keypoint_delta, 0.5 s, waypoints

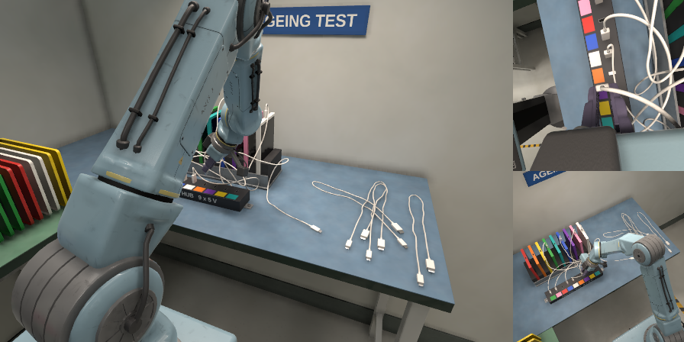R -140 359 736, -53 82 21, 40 2 92, 14. Camera 1271, 0 45 89, 100 0 0

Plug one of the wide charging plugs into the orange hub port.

R492537521501496518489495492
